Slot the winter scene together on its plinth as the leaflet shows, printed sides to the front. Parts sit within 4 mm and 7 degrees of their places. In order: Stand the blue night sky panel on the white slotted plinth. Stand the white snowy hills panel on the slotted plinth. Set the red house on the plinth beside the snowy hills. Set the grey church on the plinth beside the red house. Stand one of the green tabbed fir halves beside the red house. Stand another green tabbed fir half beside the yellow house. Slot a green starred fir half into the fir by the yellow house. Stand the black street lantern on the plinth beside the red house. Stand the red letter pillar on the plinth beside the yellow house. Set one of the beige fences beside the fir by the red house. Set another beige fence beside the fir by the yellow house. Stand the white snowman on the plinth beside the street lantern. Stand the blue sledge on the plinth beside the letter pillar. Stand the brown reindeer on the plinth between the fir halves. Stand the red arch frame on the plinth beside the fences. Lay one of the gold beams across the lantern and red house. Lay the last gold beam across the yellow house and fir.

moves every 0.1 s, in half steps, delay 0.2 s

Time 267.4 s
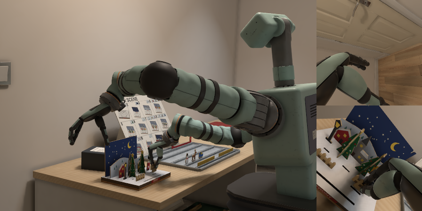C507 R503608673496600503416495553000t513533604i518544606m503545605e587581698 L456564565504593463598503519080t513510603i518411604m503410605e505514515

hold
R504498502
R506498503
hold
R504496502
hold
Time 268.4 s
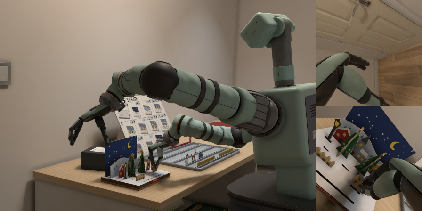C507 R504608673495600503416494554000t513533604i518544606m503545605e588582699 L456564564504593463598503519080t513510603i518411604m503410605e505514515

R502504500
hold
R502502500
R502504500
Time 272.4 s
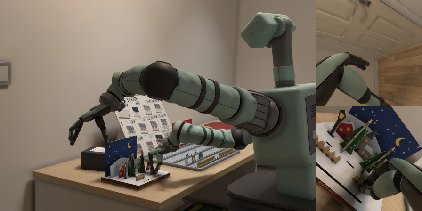C507 R503614673494600505417492556000t513534604i518544606m503545605e588583697 L456564564504593463598503519080t513510603i518411604m503410605e505514515

Rt502509497
hold
hold
R502504500t501505498i500498499m500498499
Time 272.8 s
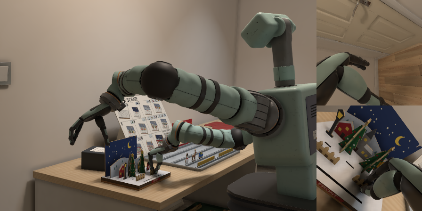C507 R503614673494600504418493557000t513533604i518544606m503545605e588583697 L456564564504593463598503519080t513510603i518411604m503410605e505514515

Rt499500500i500501500m500499500
Rt500499500m500501500
Rt500498500i500502501m500502500
Rt500497500i500503501m500503500
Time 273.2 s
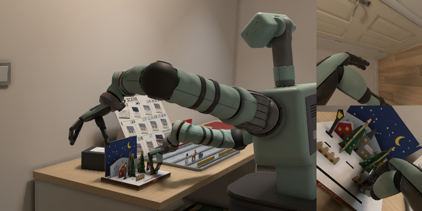C507 R503614673494600504418493557000t512533604i518544606m503546606e588583697 L456564564504593463598503519080t513510603i518411604m503410605e505514516

Rt500496500i500504500m500503500
Rt500491501i500511499m500505500
Rt501490501i500512499
Rt501489501i500514498m501503500
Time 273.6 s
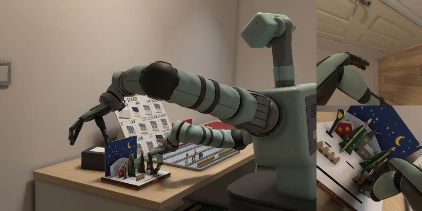C507 R503614673494600504418493557004t512531603i518546607m503550605e588583697 L456564564504593463598503519080t513510603i518411604m503410605e505514515

Rt501490501i500506498
R504490500t500489502i500498500
R504470500t500493503i500500501
R509452505t500502501i500498501
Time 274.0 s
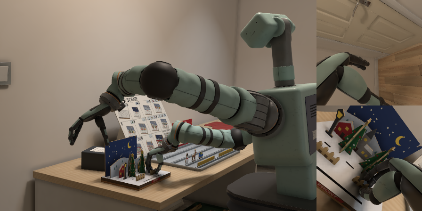C507 R503613673495600504418493557019t513523604i518557605m504552606e588583697 L456564565504593463598503519080t513510603i518411604m503410605e505514515

R516446516502500502500t500504500i500499500m500499500
R530456536504500504500t501511498i500494499m500497499
R548470556505498509500t500503500i500497500m499500500e553490550
R562484571507498513500t500505498i500497499m500499499e578490559
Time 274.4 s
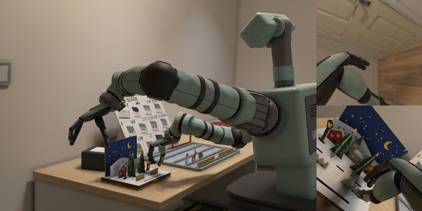C507 R505604675493600505418491557017t513524605i518555605m504552605e588582699 L456564564504593463598503519080t513510603i518411604m503410605e505514515

R567492580510498515500t499498500i500499500m500501500e594492559
R569496582512498517500m500501500e605486554
R571496583512498517500i500500501e611480549
R571496581512498517500e614470541
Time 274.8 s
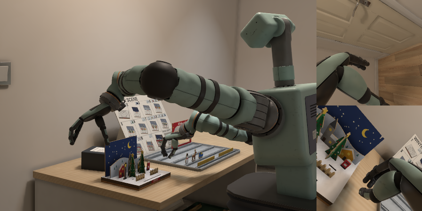C507 R520601694481597512419477555012t513527604i518552605m503551605e610579714 L456564565504593463598503519080t513510603i518411604m503410605e505514515

R569498580512498517500e613462531
R566498578510498515500e604458522
R559500569509498511500e589458514
R544506551505498509500e564468505
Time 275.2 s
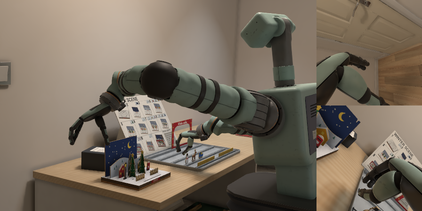C507 R534601712468593520422462550013t513526604i518552606m503552605e636571721 L456563565504593463598503519080t513510603i518411604m503410605e505513515

R528512533e538484500
R516512518502502502500e516498498
hold
R502498500
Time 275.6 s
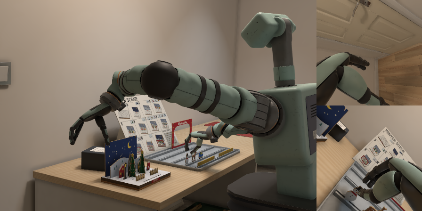C507 R541603720464591522423458549013t513526604i518552606m503552605e645566722 L456564565504593463598503519080t513510603i518411604m503410605e505514515

hold
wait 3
R500498498
hold
hold
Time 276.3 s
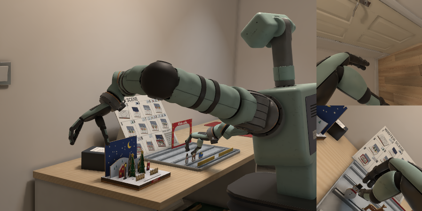C507 R541603721464591523424458549013t513526604i518552606m503552605e646567722 L456564565504593463598503519080t513510603i518411604m503410605e505514515

hold
Rt503509499i499504500m500504500
Rt503511498
Rt503511498i500504500m500505500
Rt502511497i500504500m500505500
Rt502510497i500504500m500505500
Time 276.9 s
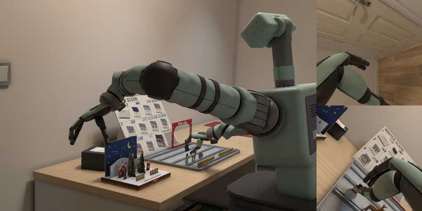C507 R541603720464591523424458549008t515534603i517555606m503555605e646567722 L456564565504593463598503519080t513510603i518411604m503410605e505514515

Ri500504499m500506500
Rt501504498i500504499m500506500
Ri500505500
hold
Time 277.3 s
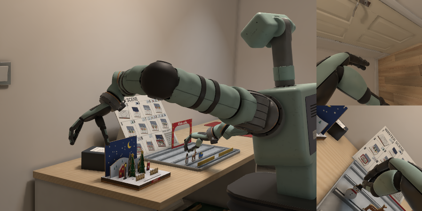C507 R541604720464591523424458549003t517545600i517559605m503562605e646567722 L456564565504593463598503519080t513510603i518411604m503410605e505514515

hold
hold
R504500496500498500500
R508502497
R506504497
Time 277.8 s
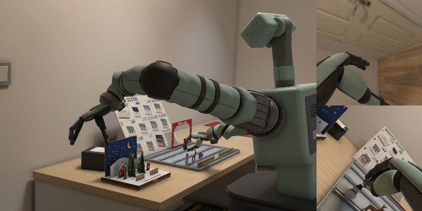C507 R541604720464591523424458549006t517546599i517564605m503565605e646567722 L456564565504593463598503519080t513510603i518411604m503410605e505514515

R504508498
R502516500
R502524498
R502526498
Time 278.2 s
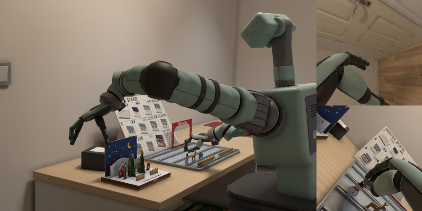C507 R542605720464591523423458548006t517546599i517564605m503565605e647567721 L456564565504593463598503519080t513510603i518411604m503410605e505514515

R502524498
R502514498
hold
R500498500
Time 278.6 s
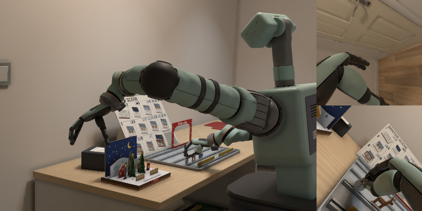C507 R542612720464591522423458548006t517546599i517564605m503565605e647571719 L456564565504593463598503519080t513510603i518411604m503410605e505514515

hold
Rt501505497i500498500m500496500
Rt501507496
Rt501506496
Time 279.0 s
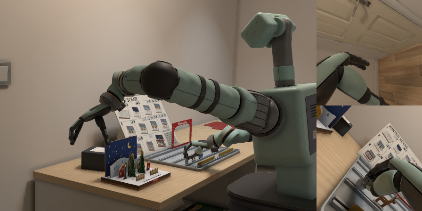C507 R542612720464591522423458548006t517546599i517564605m503565605e647571719 L456564565504593463598503519080t513510603i518411604m503410605e505514515

hold
Rt501504497i501499500
Rt501505496
Rt501505496
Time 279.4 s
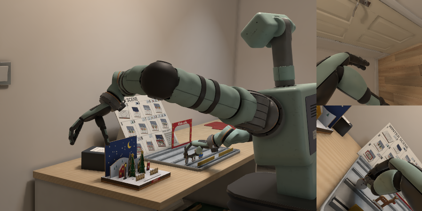C507 R542612720464591522423458548000t518551596i517563605m503561605e647571719 L456564565504593463598503519080t513510603i518411604m503410605e505514515

Ri501498499
Rt500503499i500497499
Rt500504499
hold
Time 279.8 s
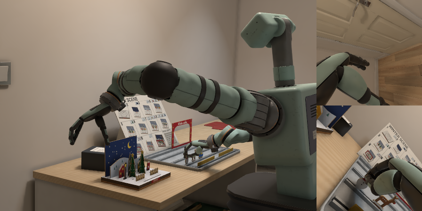C507 R542612720464591522423458548000t519554594i519563605m503561605e647571719 L456564565504593463598503519080t513510603i518411604m503410605e505514515

hold
R502490498t500497501i499498501
R502482498t499494502i498497501
R502474500t499492503i498496501
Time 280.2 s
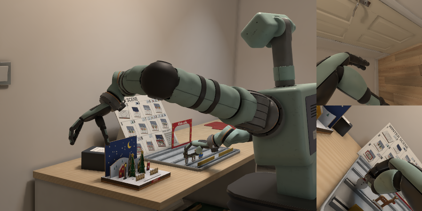C507 R542612720464591522423458548000t519554595i518563605m503561605e647571719 L456564565504593463598503519080t513510603i518411604m503410605e505514515

R502470500i499496500
R502478498t500499500i500498499
Rt501504498i501501499
Rt501505497i501503499
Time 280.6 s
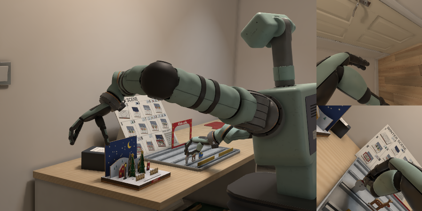C507 R542607720464591522423458548001t518547597i516560606m503561605e647569720 L456564565504593463598503519080t513510603i518411604m503410605e505514515

Rt501507496i501504500
Rt500506497i502504500
Rt500506498
Rt500506497i501500500
